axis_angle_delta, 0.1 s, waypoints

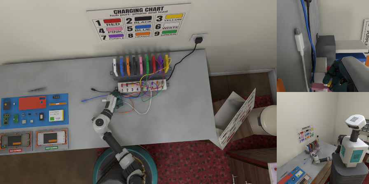R 410 -427 846, -26 -74 -62, 84 -49 24, 10, tips 17 29 106, 18 65 108, 6 43 75, -10 40 66, -21 39 60. Base. Camera 206 -383 2091, 13 -11 -99, -69 -72 -1

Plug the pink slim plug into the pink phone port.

position: 0.0 0.0 0.0; rotation: -0.88 0.45 -0.13 0.2; gripper: 0.7; thumb: 0.0 0.1 0.0; index: 0.0 -0.1 0.0; middle: 0.0 0.0 -0.1; ring: 0.0 0.0 0.0; little: 0.0 0.0 0.0
base: 0.0 0.0 0.0
